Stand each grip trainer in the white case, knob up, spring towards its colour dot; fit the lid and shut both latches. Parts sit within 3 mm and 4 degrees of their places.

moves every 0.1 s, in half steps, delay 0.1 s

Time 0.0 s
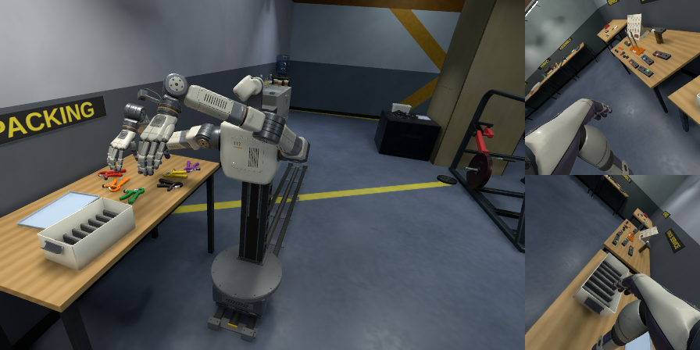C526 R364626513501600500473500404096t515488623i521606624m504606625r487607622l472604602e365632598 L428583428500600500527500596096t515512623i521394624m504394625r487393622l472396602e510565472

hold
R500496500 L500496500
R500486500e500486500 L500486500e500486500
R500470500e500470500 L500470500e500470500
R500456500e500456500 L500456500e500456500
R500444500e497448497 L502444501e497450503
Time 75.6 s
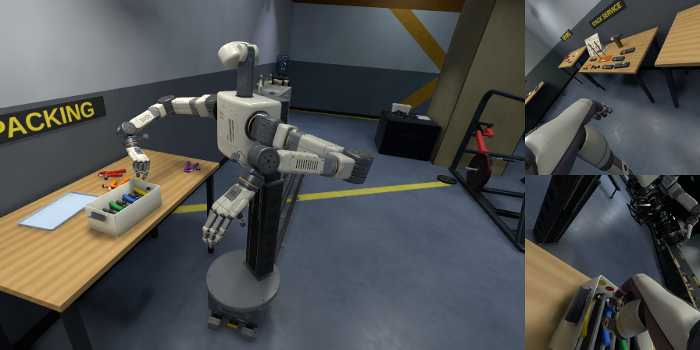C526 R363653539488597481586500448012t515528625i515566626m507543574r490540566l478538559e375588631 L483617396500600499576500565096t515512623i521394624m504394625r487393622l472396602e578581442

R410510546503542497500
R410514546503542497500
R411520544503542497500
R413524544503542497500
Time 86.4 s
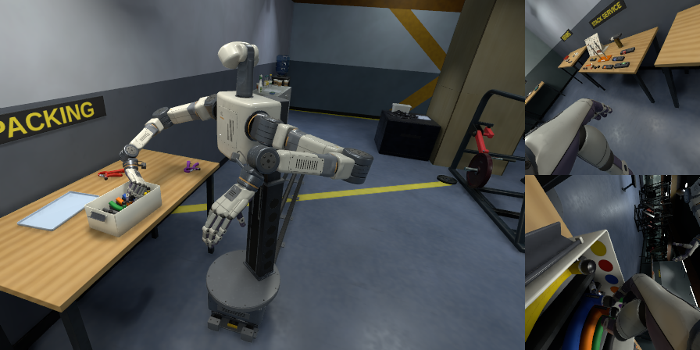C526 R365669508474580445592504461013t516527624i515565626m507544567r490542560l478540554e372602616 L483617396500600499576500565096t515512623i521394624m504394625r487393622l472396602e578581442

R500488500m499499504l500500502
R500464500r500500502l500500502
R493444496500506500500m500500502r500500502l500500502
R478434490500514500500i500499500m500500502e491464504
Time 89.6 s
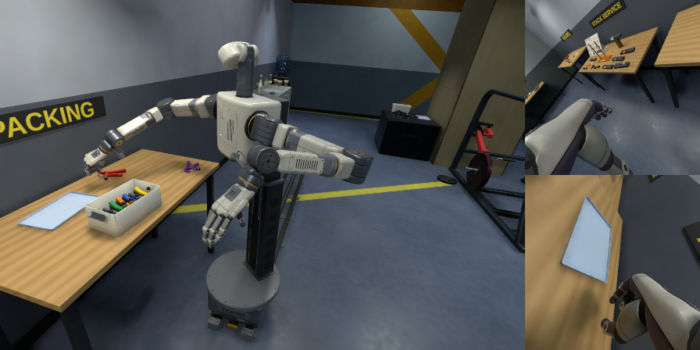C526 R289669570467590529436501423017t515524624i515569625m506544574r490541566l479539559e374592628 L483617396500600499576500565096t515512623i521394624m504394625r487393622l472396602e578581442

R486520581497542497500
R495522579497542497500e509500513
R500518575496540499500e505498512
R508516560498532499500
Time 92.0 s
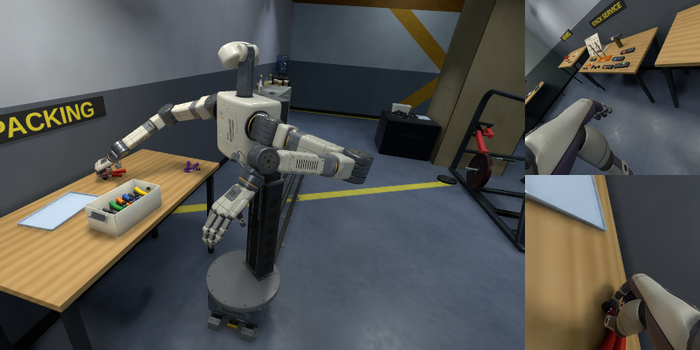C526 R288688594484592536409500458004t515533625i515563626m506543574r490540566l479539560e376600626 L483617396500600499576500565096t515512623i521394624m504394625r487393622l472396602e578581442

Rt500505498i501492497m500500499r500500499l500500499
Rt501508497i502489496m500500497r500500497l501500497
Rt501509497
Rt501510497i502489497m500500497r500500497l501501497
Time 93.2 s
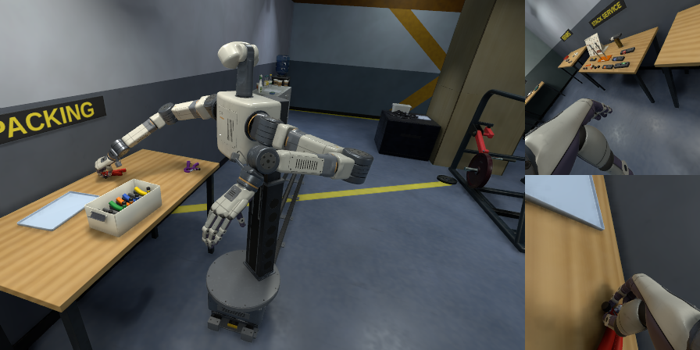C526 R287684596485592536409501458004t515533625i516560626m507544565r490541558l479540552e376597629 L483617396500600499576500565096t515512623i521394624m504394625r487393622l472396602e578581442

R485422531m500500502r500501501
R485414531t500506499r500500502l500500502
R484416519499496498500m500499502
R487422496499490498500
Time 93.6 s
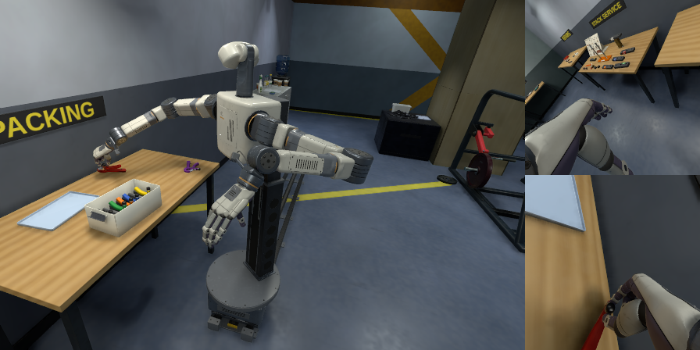C526 R285670601485592536409502458004t515533625i516560626m507544567r490541560l478541554e378592633 L483617396500600499576500565096t515512623i521394624m504394625r487393622l472396602e578581442

R486434467497480497500
R490452445495468496500t500507498e493482494
R496466432491462493500
R505472429491460493500
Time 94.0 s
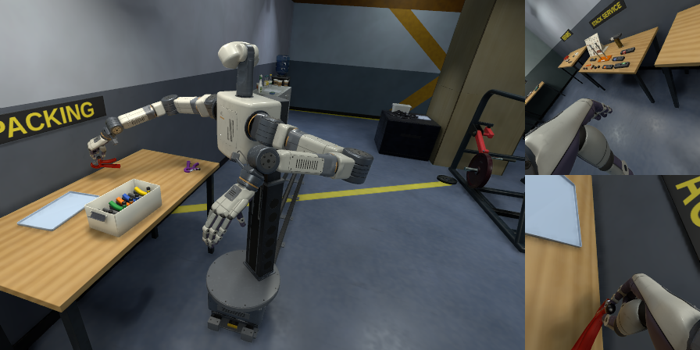C526 R283659594482593531417502444004t516533625i515560626m507544568r490541560l478541554e378588635 L483616396500600499576500565096t515512623i521394624m504394625r487393622l472396602e578581442

R514474427491458493500t499507498i501494499
R524474428494458492500
R529476431494458492500
R535476433494458492500
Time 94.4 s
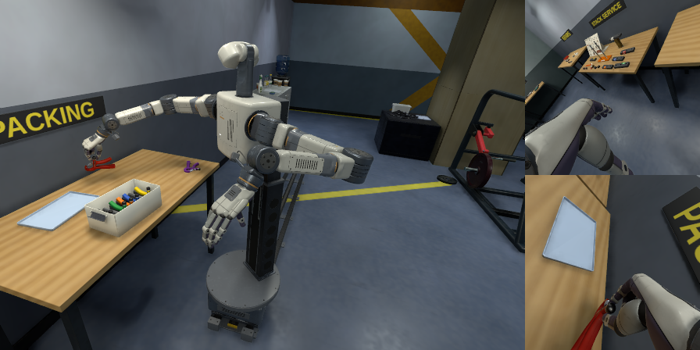C526 R286654580480596521435503424004t516533625i516561626m507544568r490541560l478541554e376587633 L483617396500600499576500565096t515512623i521394624m504394625r487393622l472396602e578581442

R539478436494460490500
R542478437494460490500
R544478438494458490500
R548478439496458491500
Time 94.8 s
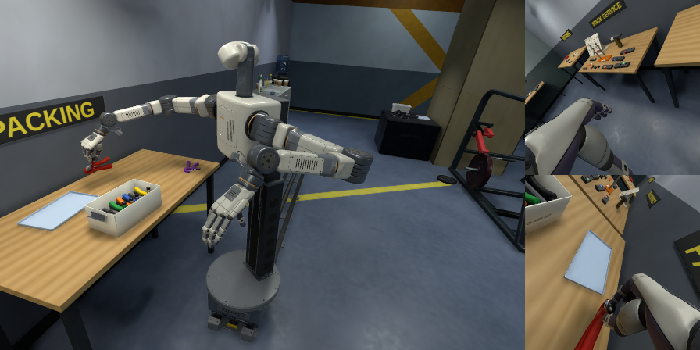C526 R293649567481598511458502409004t515533625i516561626m507544568r490541560l478541554e375587632 L483617396500600499576500565096t515512623i521394624m504394625r487393622l472396602e578581442

R550480441499458489500e490498483
R551480444499460489500e487496480
R551480444499460489500e487496478
R553482444499460489500
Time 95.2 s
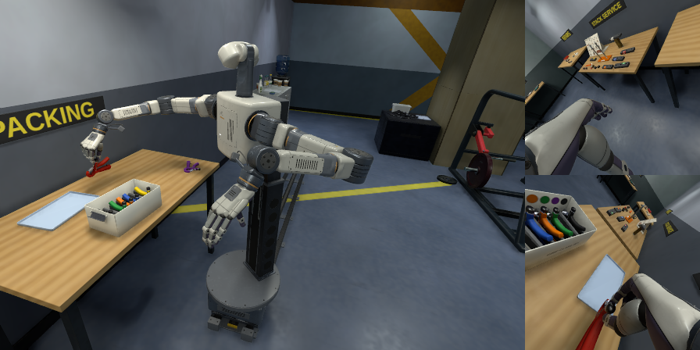C526 R304645554486599505489503401004t515533625i516561626m507544568r490541560l478541554e373587628 L483617396500600499576500565096t515512623i521394624m504394625r487393622l472396602e578581442

R554482447499460489500
R558484448501458488500
R560484448501458488500
R560484450503460490500
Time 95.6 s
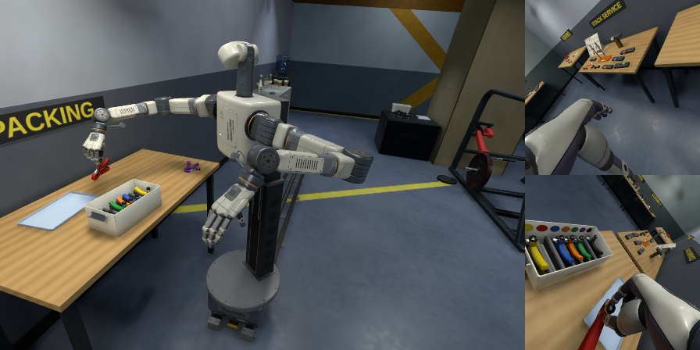C526 R314642545491600502513503401004t515533625i516561626m507544568r490541560l478541554e371587624 L483617396500600499576500565096t515512623i521394624m504394625r487393622l472396602e578581442

R561484453503460490500
R563486453503460490500e485496465
R564488456505460491500
R568488457505460491500
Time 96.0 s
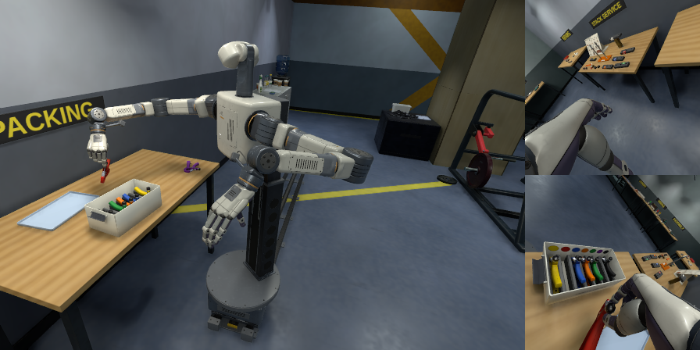C526 R327640536497600502540503408004t515533625i516561626m507544568r490541560l478541554e369588617 L483617396500600499576500565096t515512623i521394624m504394625r487393622l472396602e578581442

R569488459507458490500
R571490462507458491500
R572492464507458491500t502507498
R575492469507460491500
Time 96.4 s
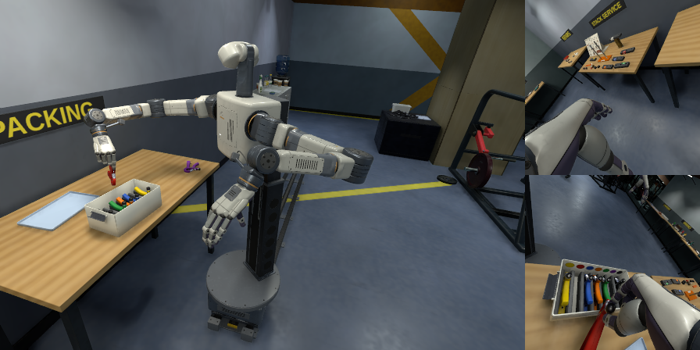C526 R342638527502600506566504425004t515533625i516561626m507544568r490541560l478541554e366588608 L483617396500600499576500565096t515512623i521394624m504394625r487393622l472396602e578581442

R576494473508460492500
R579496478508460494500e493496467
R579500485508460494500
R579504493508460494500
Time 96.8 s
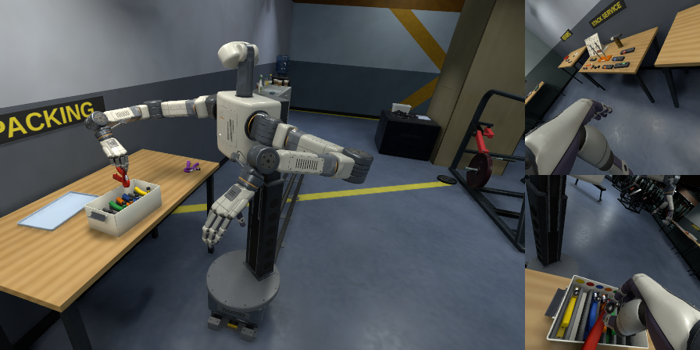C526 R355637524504599511582504443004t516534625i516561626m507544568r490541560l478541554e365588603 L483617396500600499576500565096t515512623i521394624m504394625r487393622l472396602e578581442

R572506501507462496500
R559508506507468498500
R539506509505480497500
R521504506502490499500
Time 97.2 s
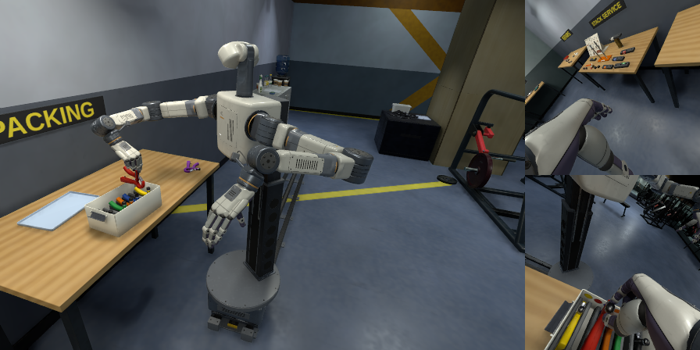C526 R369638524502598517594504465004t516534625i516561626m507544568r490541560l478541554e364589599 L483617396500600499576500565096t515512623i521394624m504394625r487393622l472396602e578581442

hold
hold
hold
R502508494514494494500
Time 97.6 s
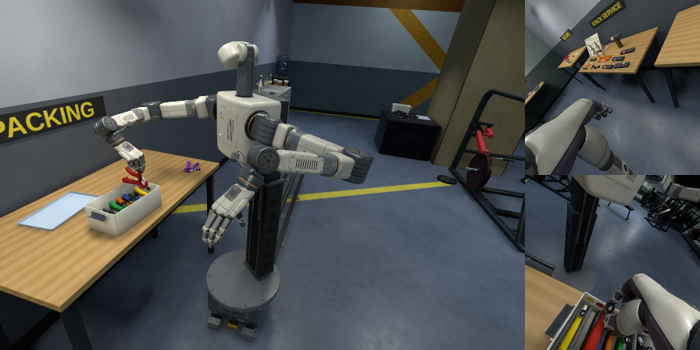C526 R370638525502598517594504467004t516534625i516561626m507544568r490541560l478541554e364590599 L483617396500600499576500565096t515512623i521394624m504394625r487393622l472396602e578581442

R503518490525488490500
R503536488524486490500
R500550492514492496500e502516463
R500564500e503520480
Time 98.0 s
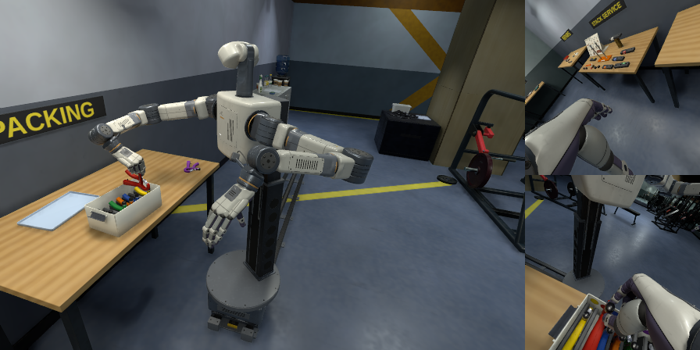C526 R370645523506595531597502474004t515534625i516561626m507544568r490541560l478541554e364592589 L483617396500600500576500565096t515512623i521394624m504394625r487393622l472396602e578581442

R499566502502500501500
R499562502
R500556500
R500550500
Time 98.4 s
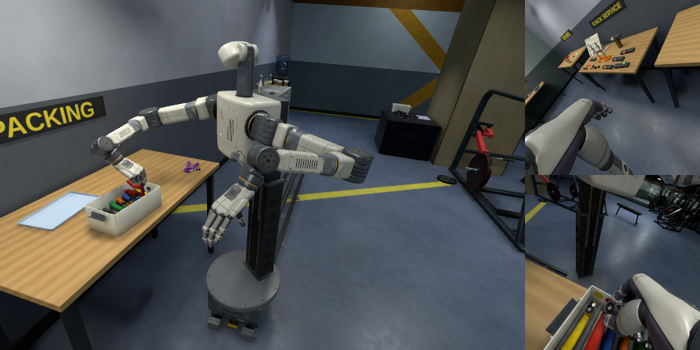C526 R370656524506595532597502474003t515534625i516561626m507544568r490541560l478541554e365597587 L483616397500600499576500565096t515512623i521394624m504394625r487393622l472396602e578581442

R500550500
R500550500
R500546500
R500536500
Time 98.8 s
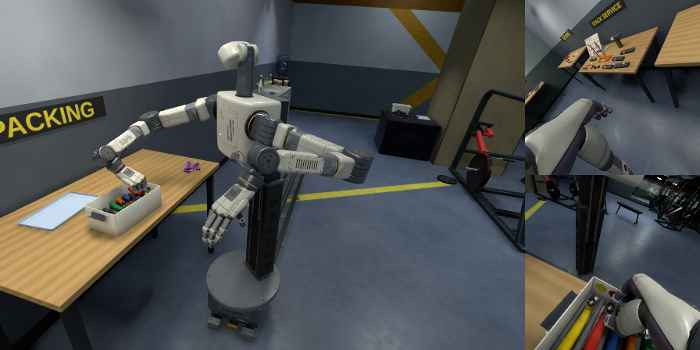C526 R370666524506595532597502474004t515534625i516561626m507544568r490541560l478541554e367602585 L483617396500600499576500565096t515512623i521394624m504394625r487393622l472396602e578581442

R500524500
R500512500
hold
hold
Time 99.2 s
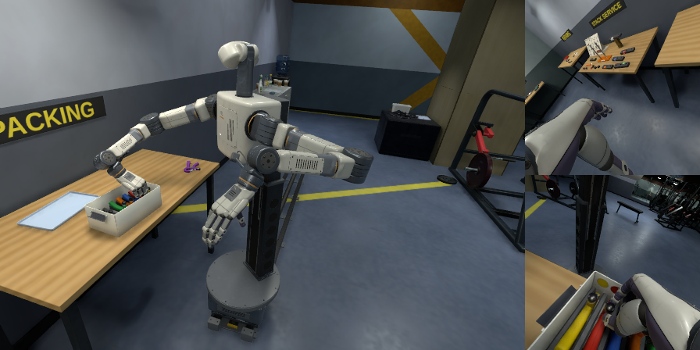C526 R370669524506595531597503474003t516534625i516561626m507544568r490541560l478541554e367603585 L483617396500600499576500565096t515512623i521394624m504394625r487393622l472396602e578581442

hold
R500504500t500505499i500496499
Rt500502500i500499500
Rt500499500i500501500
Rt500497500i500503500
Rt500495500i500505500
Rt499495499i499505499m500500502r500500502l500500502
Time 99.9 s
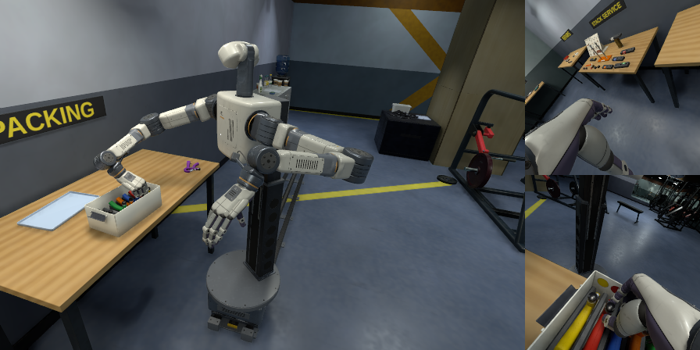C526 R370670524506595532597503474008t516530625i516563626m507544568r490541560l478541554e367603585 L483617396500600499576500565096t515512623i521394624m504394625r487393622l472396602e578581442

Rt500498499i500502499m500499504r500500503
Rr500501503
R500494500t500501500i500499500m500499503r500500502l500500502
R500476500m500500502r500500502e493482504
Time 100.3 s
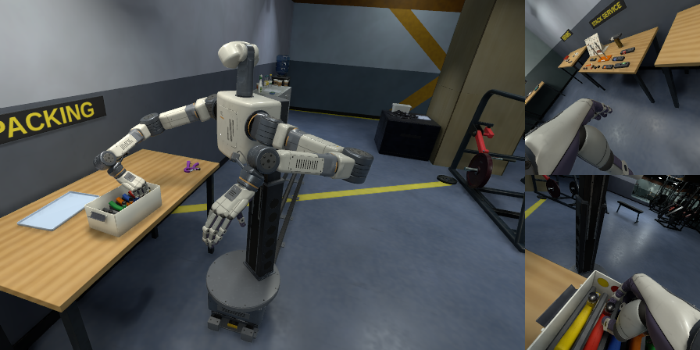C526 R370669524506595532597503474011t515528624i516566625m507543572r490541563l478541557e367603585 L483617396500600499576500565096t515512623i521394624m504394625r487393622l472396602e578581442

R501454504
R507432521496506501500m500501502r500500502
R514426546491514502500r500499501l501499501
R524444579486524504500r500499501
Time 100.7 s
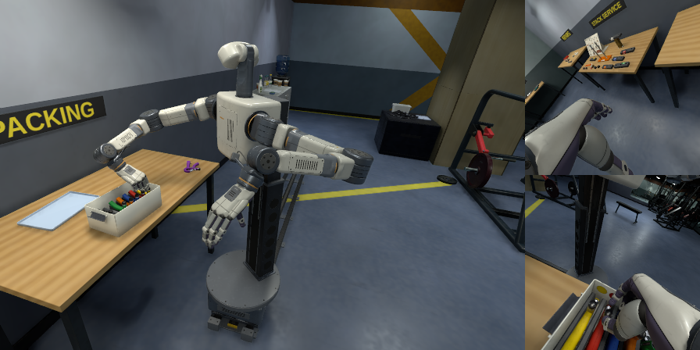C526 R371660526506595530596503472010t515529624i515565625m507543574r490541565l478541558e366599588 L483617396500600500576500565096t515512623i521394624m504394625r487393622l472396602e578581442

R531472606484530506500t500495500i500504500
R538494618481532507500l500499501e545470674
R539502621481532509500e561458669
R542508619483532510500t500499500
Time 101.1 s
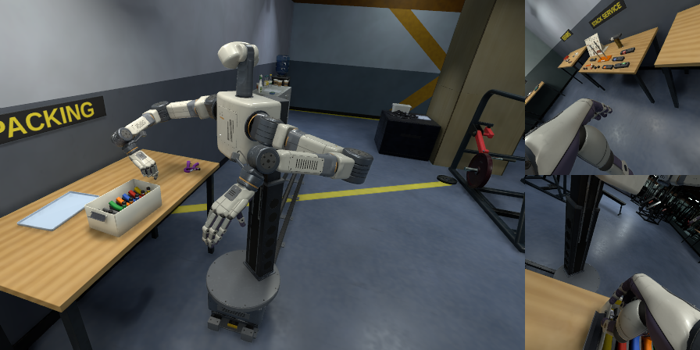C526 R378655548506599516587503451017t515524624i515569625m507543574r490540566l478539559e373591625 L483616397500600499576500565096t515512623i521394624m504394625r487393622l472396602e578581442

R540512619483532510500
R538514616483532510500
R538516618484534512500
R538518616486532513500
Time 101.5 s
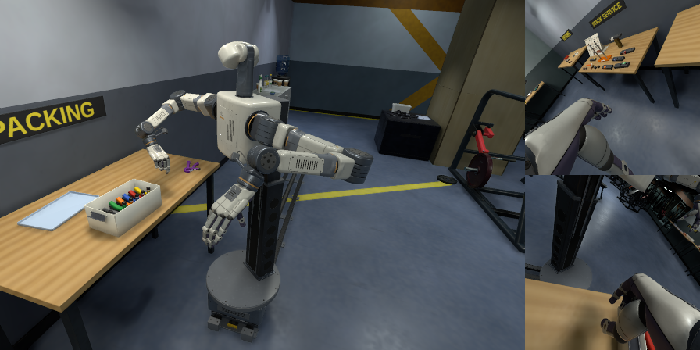C526 R385658570500600504574502433017t515524624i515569626m507543574r490540566l478539559e392579652 L483617396500600499576500565096t515512623i521394624m504394625r487393622l472396602e578581442

R540520617486532515500
R540522617487532515500
R540522617487534515500e620420548
R539522615489532518500
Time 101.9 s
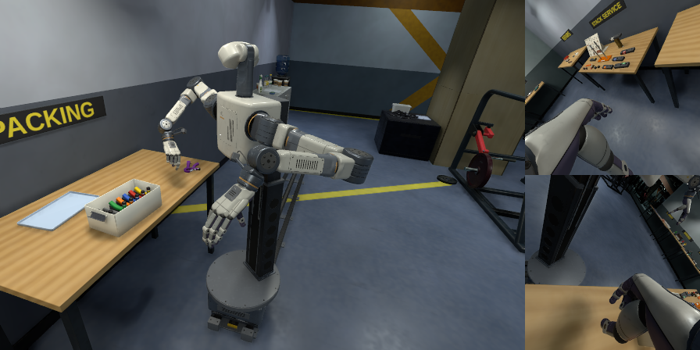C526 R392662593490599496557502418017t515524624i515569626m507543574r490540566l478539559e414562665 L483617396500600499576500565096t515512623i521394624m504394625r487393622l472396602e578581442

R539524615489532518500
R539526615491532518500
R539528615491532518500
R541530613493532519500
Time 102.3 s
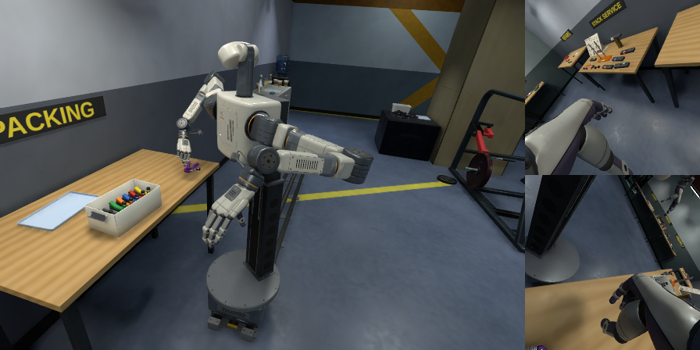C526 R398666612478597492540502408017t515524624i515569626m507543574r490540566l478539559e433556670 L483617396500600499576500565096t515512623i521394624m504394625r487393622l472396602e578581442

R542532611495532519500
R540532609495530519500
R538532602497530520500
R532528579498524516500e592542482
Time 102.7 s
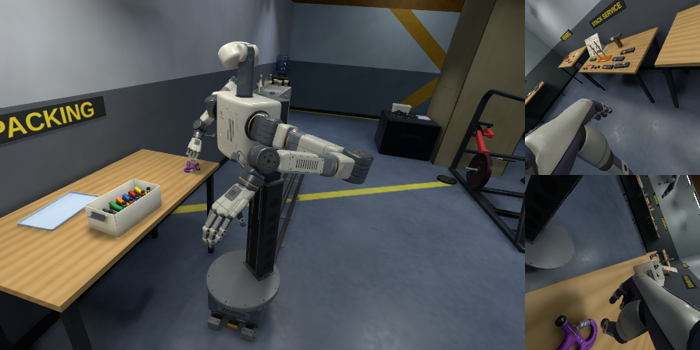C526 R406673636462593495517501401017t515524624i515569626m507543574r490540566l478539559e468565670 L483617396500600499576500565096t515512623i521394624m504394625r487393622l472396602e578581442

R521522551499516510500e551526487
R509512527
R501506511
hold
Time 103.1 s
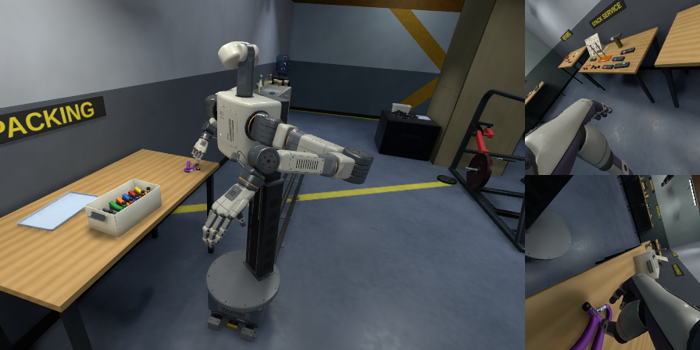C526 R409676644458591497510501400017t515524624i515569626m507543574r490540566l478539559e475568668 L483617396500600499576500565096t515512623i521394624m504394625r487393622l472396602e578581442

hold
R500500500500502500500
hold
hold
R500520500t500502500i500497500
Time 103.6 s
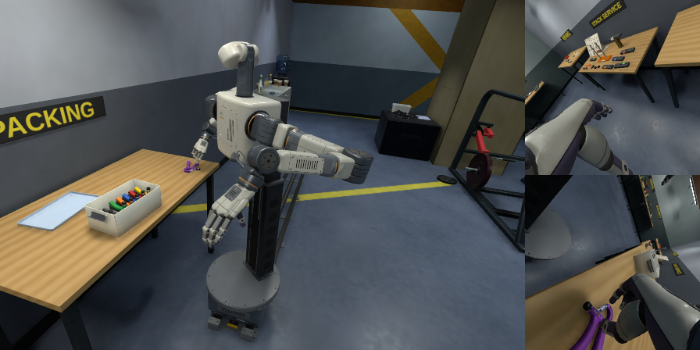C526 R409676644458591497509501400017t515524624i515569626m507543574r490540566l478539559e475568668 L483617396500600499576500565096t515512623i521394624m504394625r487393622l472396602e578581442

R500540500t500507499i500493499m500500498r500500498l501501498
R500556500t500502500i500498500m499500500r499500500l501500500
R502558501r500500501e486546504
R502546499e484536504
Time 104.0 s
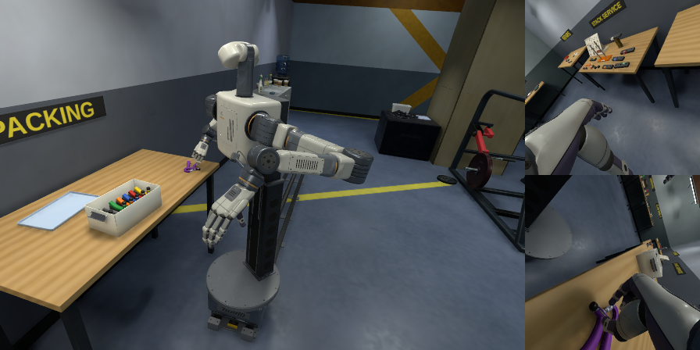C526 R409682644458591497509501400010t515529624i516564625m507543573r490540565l479539558e474574669 L483617396500600499576500565096t515512623i521394624m504394625r487393622l472396602e578581442

R501530498
R500514500
Ri499501500
hold
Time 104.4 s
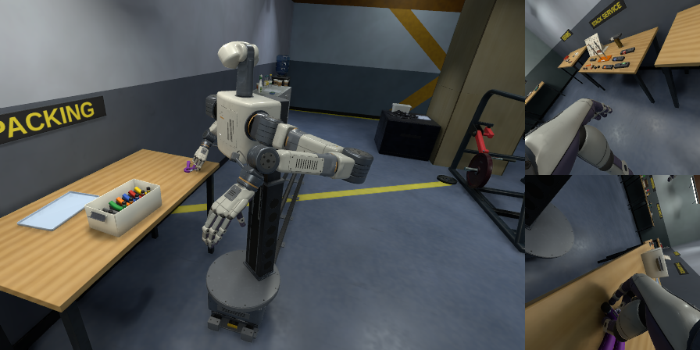C526 R409689643458591497509501400012t515527624i516566625m506543574r490540566l479539559e473579669 L483617396500600499576500565096t515512623i521394624m504394625r487393622l472396602e578581442

Rt500504500i500496500
hold
R499502502500500500500t500504500i500495500
R499502502t500504500i501494500
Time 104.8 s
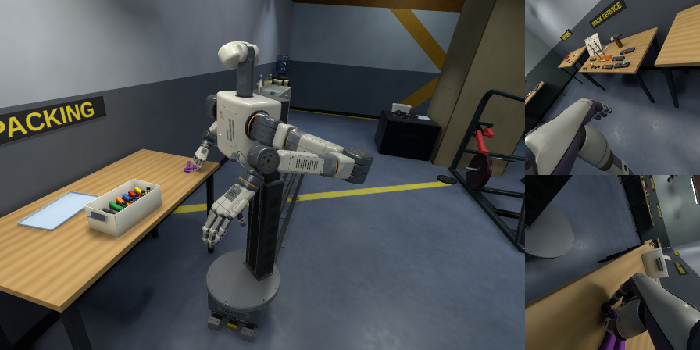C526 R409689643458591497509501400009t515530624i515564626m506543574r490540566l479539559e473579669 L483617396500600499576500565096t515512623i521394624m504394625r487393622l472396602e578581442

Ri501494500
Rt500504500i501493499
Rt500499500i501492499
Rt500503499i501494498r500500499
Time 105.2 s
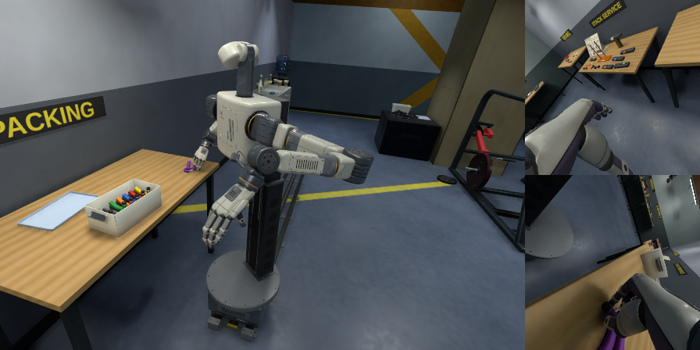C526 R409688643458591496509500400005t515533624i515562626m506543574r490540566l479539559e473579669 L483617396500600499576500565096t515512623i521394624m504394625r487393622l472396602e578581442

Rt501508498i502490497m500500497r500500497l500501498
Rt501510497l500500497
Rm501500497r500500497
Rm501500497r500500497l501500498
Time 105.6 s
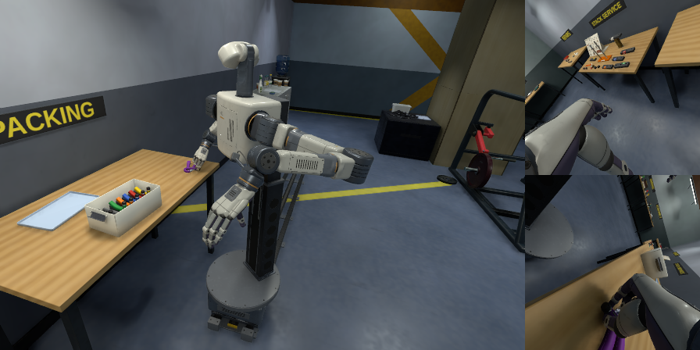C526 R409689643458591497509500400004t515533624i516559626m506544572r490540564l479539558e473579669 L483617396500600499576500565096t515512623i521394624m504394625r487393622l472396602e578581442

Rt500508498m500500497r500500497l501501498
Rm500500497r500500497l501501498
hold
Rt501508498m500500497r500500497l500500498
R497492503t501507498i501492498m500500497r500501498
